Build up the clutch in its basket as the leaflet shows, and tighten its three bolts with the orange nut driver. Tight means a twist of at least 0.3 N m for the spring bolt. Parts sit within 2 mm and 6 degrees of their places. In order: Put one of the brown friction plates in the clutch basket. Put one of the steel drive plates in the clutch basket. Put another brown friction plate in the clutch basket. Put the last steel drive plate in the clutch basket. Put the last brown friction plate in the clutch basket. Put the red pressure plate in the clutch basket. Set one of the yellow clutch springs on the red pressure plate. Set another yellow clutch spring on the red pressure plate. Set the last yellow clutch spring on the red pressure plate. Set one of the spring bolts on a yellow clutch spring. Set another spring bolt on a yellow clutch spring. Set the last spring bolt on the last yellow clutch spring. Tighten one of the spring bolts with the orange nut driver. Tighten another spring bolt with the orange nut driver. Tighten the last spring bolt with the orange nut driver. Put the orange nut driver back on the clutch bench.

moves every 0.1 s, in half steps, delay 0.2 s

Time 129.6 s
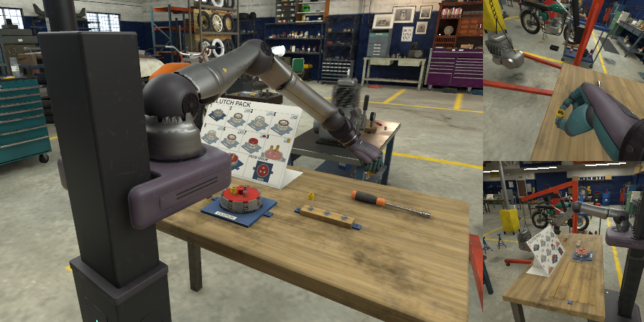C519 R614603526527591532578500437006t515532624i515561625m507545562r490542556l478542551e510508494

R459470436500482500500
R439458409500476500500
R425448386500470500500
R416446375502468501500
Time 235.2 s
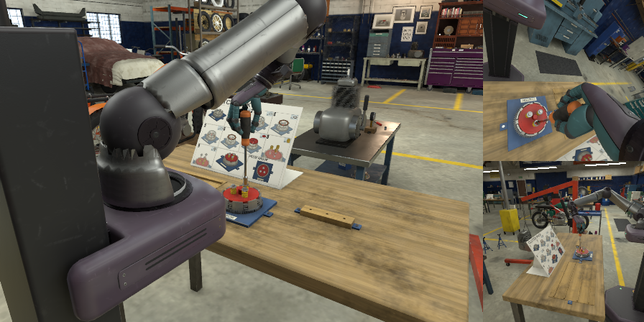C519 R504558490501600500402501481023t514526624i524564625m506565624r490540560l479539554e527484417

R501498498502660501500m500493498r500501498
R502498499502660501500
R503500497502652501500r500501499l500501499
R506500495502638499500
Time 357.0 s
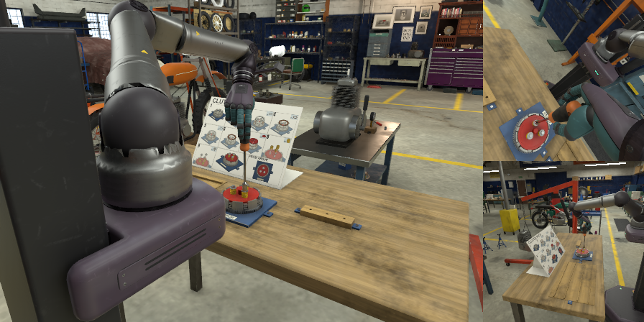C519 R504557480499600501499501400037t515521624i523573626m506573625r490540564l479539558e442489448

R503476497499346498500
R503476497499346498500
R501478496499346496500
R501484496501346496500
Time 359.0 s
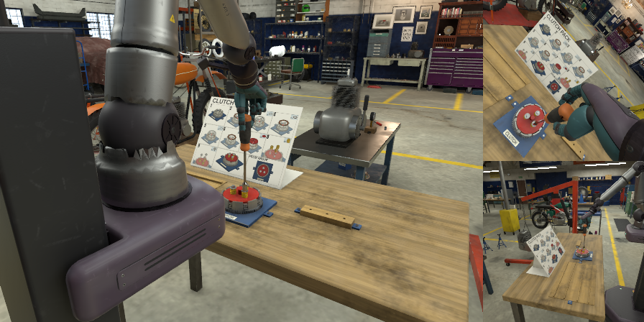C519 R504552480499600500523500597037t515521624i523573626m506573625r490540566l478539560e473441393

R501496498502402499500
R501496498504382499500
R499496498504366501500
R501498496504354501500
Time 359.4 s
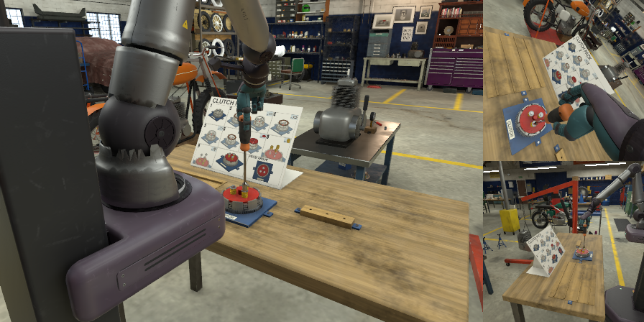C519 R504552480500600499479501598037t515521624i523573626m506573625r490540566l478539560e484443392

R502500494502350501500
R504500493500348500500e578570581
R502500492500346500500e561572589
R502502492501346498500
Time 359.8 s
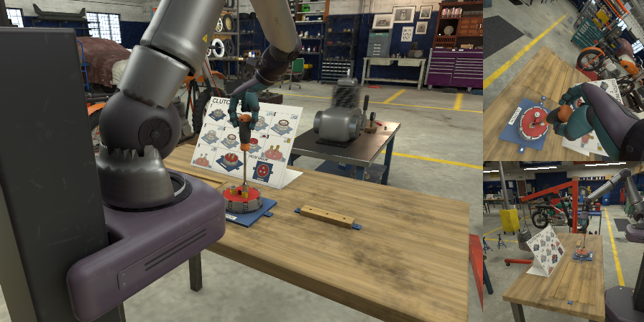C519 R503551481500600501416499554037t515521624i523573626m506573625r490540566l478539560e500450398

R502502492499346498500
R504502495499346498500
R503500497499358498500
R503500497499398498500
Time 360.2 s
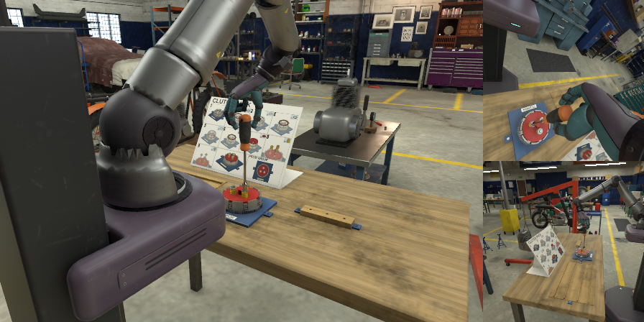C519 R503551480499600502404500473037t515521624i523573626m506573625r490540566l478539560e508461412

hold
R501500496
hold
hold
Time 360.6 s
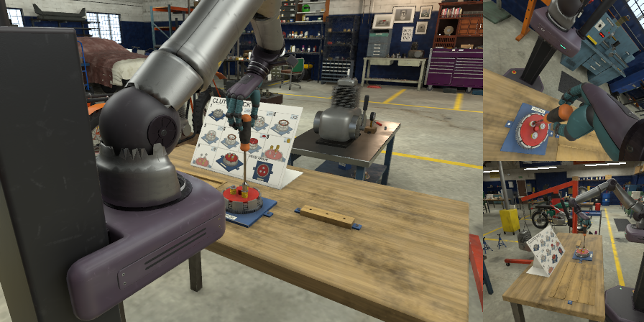C519 R504551480499600501431500428037t515521624i523573626m506573625r490540566l478539560e508467421

hold
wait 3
Rt500505500i500494500m500495500
hold
Rt500505500i500494500m500495500
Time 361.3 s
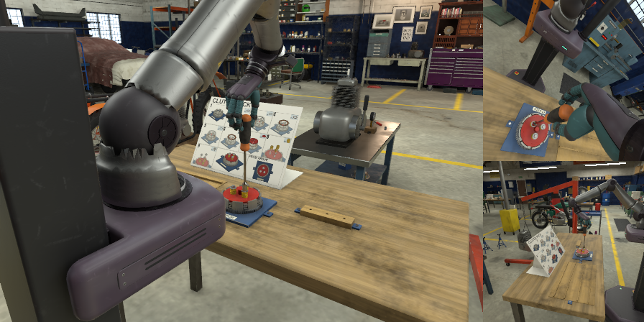C519 R504552480499600501432500426037t515521624i523573626m506573625r490540566l478539560e508468422

Rt500504500i500494500m500495500
Rt500504500i500494500m500495500
Rt500501500i500498500m500499500
Rt501517495i499493497m500494497r500500499l501500499
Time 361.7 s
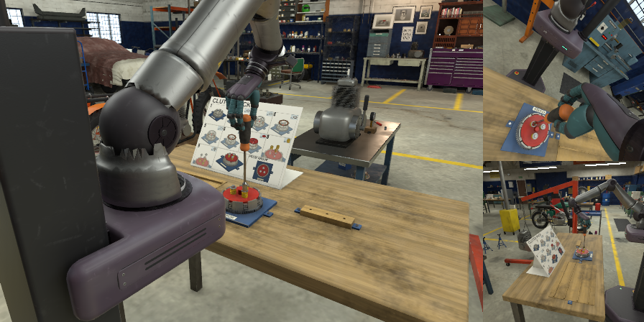C519 R504552480500600501432500426026t515525625i523566626m506568626r490540566l478539560e508468422

Rt503532488i498486494m499487494r500500497l501500497
R501498498500504500500t505540482i497480492m499482491
R501498496500524500500t505538483r500500497l501500497
R501498496500546500500i497479492m500481491r500500497l501500497
R501498496500566500500
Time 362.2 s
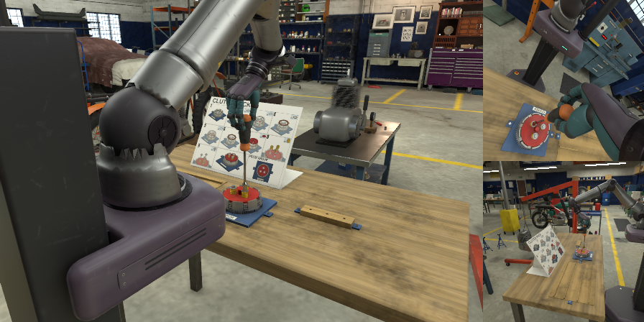C519 R504552480499600501432500427022t515528624i524564625m506566625r490540563l479539557e508468422

R499498498499574502500t505538482r500500497l500500498
R499498498499578502500
R499498498499578502500r500501497l500500498
R501498496500580500500e490466457
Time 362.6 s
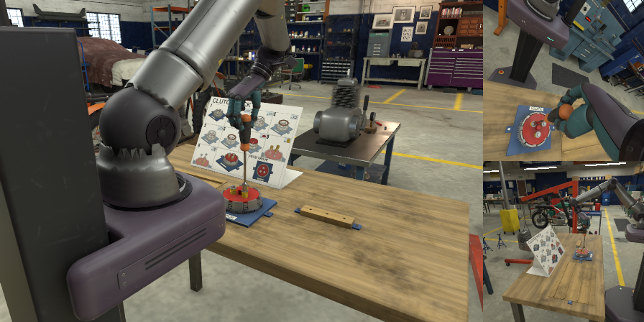C519 R504552480500600501413500450022t515528624i524564625m508566625r490540560l479539554e509465418

R501498498500580500500
R501498498500580500500m497480491r499501499l500501499
R501498498499580502500
R501498498501580502500
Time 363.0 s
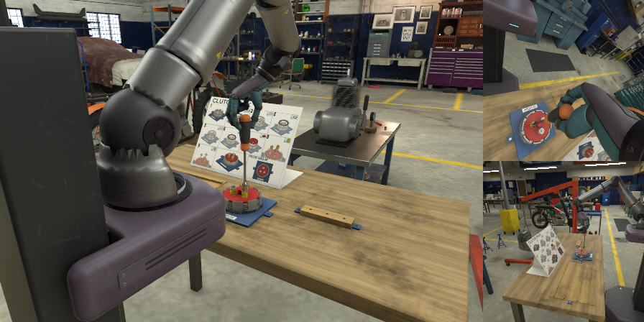C519 R504552480500600500400500491022t514528624i524564625m508566625r491540558l479539553e508460411

R501498498502574501500t508538482r500501499l500501499
R501498496502554501500
R501498498500532500500
Rr500502499
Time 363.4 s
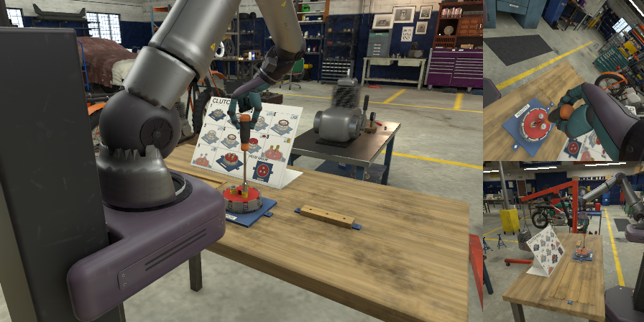C519 R503552480499600500406499533021t513528624i523563625m505566625r490541557l478541552e505455404

R501498498
hold
hold
R501498498502524501500
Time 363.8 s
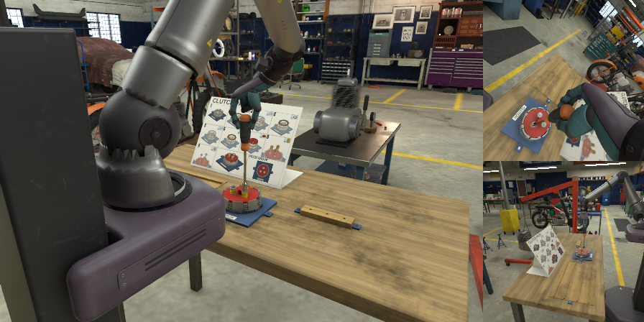C519 R504552480499600500411499546021t512528624i523563625m505567625r490543556l478541551e503453402

R501498498500550500500
R501498496500568500500t510538482l500501500
R499498498500576500500
R501498498500580500500
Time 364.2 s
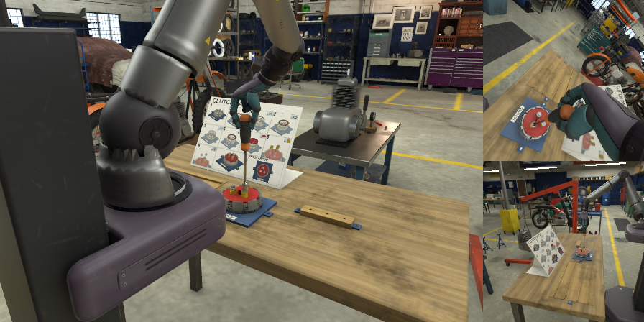C519 R504552480499600500419499558021t512528624i523563625m505567625r490543556l478541551e502452400

R501498498500580500500
R501498498500582500500t513539482
R503498497500582500500
R503498497500582500500
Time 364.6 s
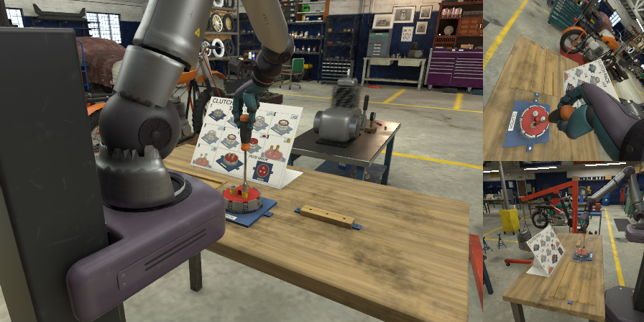C519 R503552480499600500450500586021t509528624i523562625m505567625r490543555l478542551e494447395

R503498497501580498500t516539481i497483493m500478490
R501498496501578498500
R501498496501576498500t520539481
R503496497502558501500
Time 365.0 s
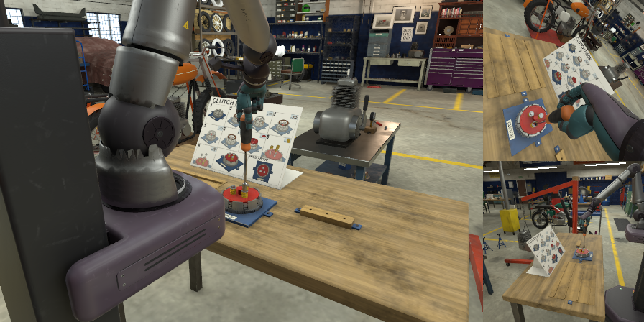C519 R504552480499600500491500600020t506529623i524561625m506568625r490543555l478542551e485443391

R503496497502536501500t522539481m499477489
Rt523540480i496483493
hold
hold
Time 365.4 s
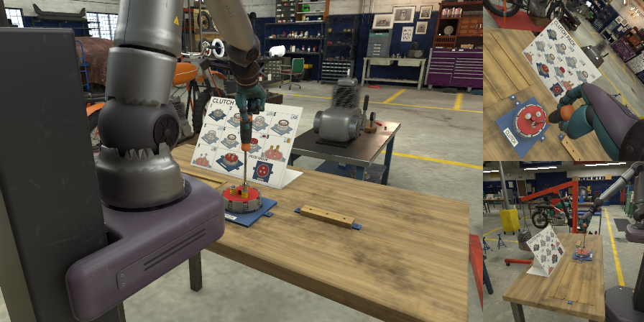C519 R503552480499600501519500598020t506529623i524560625m508568625r490543555l478542551e477442391

hold
R503498497498520499500m497476489
R504498495498536499500
R501498496500548500500
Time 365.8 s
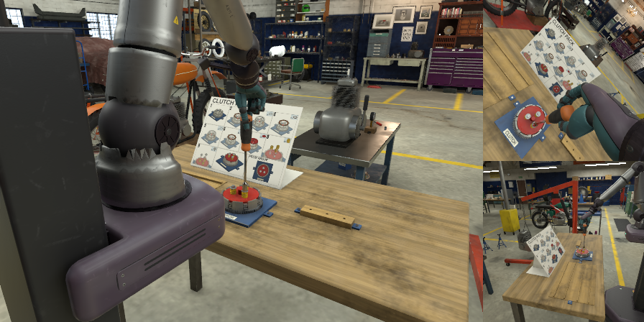C519 R503552480499600501520500598020t506529623i524560625m508568625r490543555l478542551e476441391

R502498494500554500500e423502521
R504498495500556500500t524540480m496475488
R506498495500560500500e412510528
R507498496500566500500
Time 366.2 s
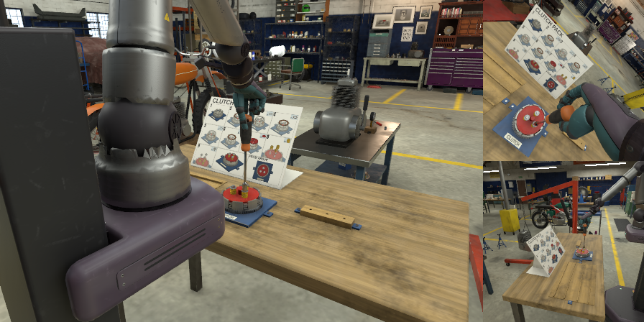C519 R503552480499600500542500591020t504529623i524560624m508568625r490543555l478542551e468441394

R507498496501574498500m506481492
R507496496499580498500i496481492m507484493
R505496497499574498500m506482492
R503496497501554498500i494481491m502477489
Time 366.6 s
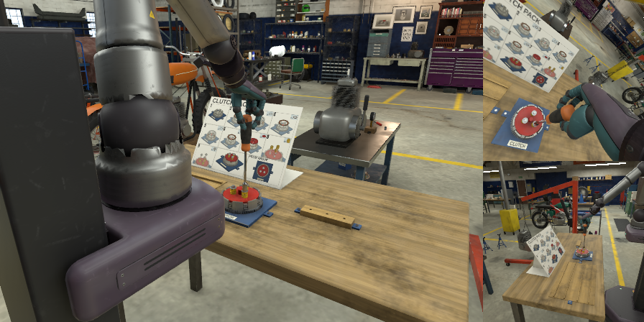C519 R503552480498600501569501572018t503530622i525560625m502567625r490543555l478542551e455443398

hold
hold
R504496495498510499500i497482493
hold
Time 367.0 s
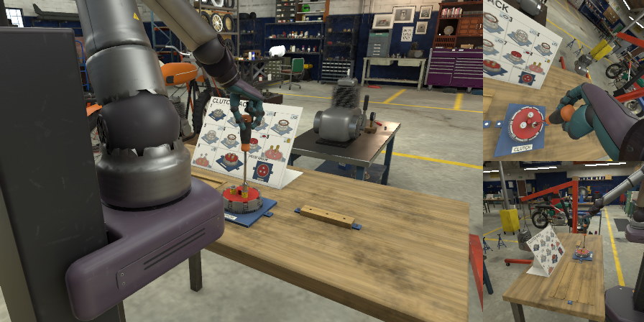C519 R503552481500600501585500553017t499531621i522560624m504566625r490543555l478542551e441448404

hold
hold
R504496495498528501500
R504496495498552501500
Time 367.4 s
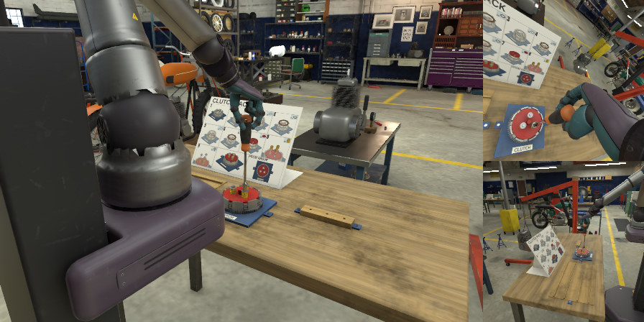C519 R504552481500600501586499552017t499531621i523560625m504566625r490543555l478542551e440449404

R502496494498570501500
R502496494498574501500
R502496492498556499500
R502494492498536499500
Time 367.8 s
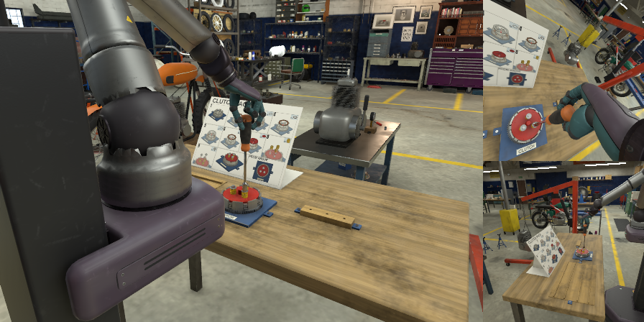C519 R504552481499600501595500530016t498531621i523559625m504566625r490543555l478542551e434452408

hold
hold
hold
hold
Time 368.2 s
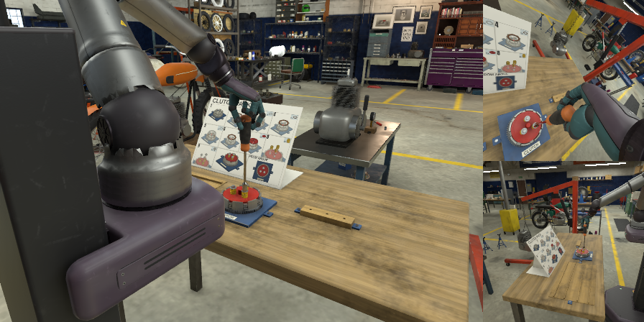C519 R504552481501600502599499514015t496532620i523558624m505566625r490543555l478542551e428457412

R499498496500500500500
hold
hold
hold
hold
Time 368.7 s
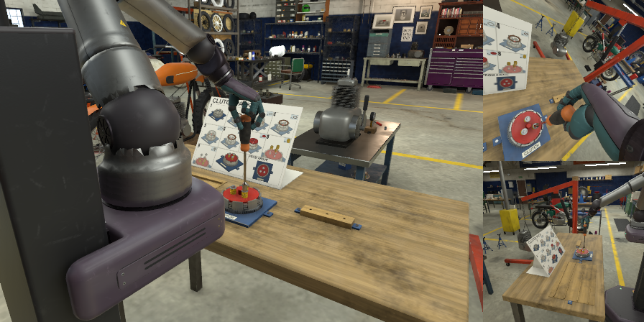C519 R503552481501600503599498515015t496532620i523558624m504566625r490543555l478542551e428457411

R501498496500500500500
hold
hold
hold
R501498496500500500500
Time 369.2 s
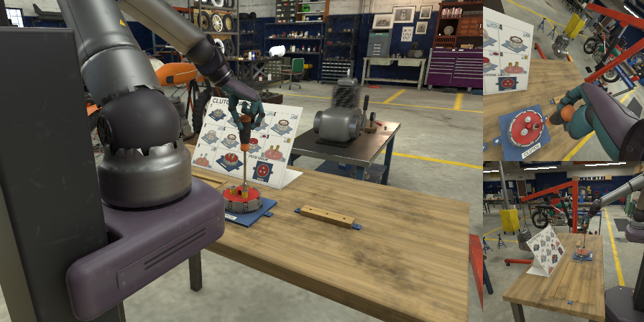C519 R503552481502600504598498517015t496532620i523558624m504566625r490543555l478542551e428457411

hold
hold
hold
Rt526534487i497486494m501481492
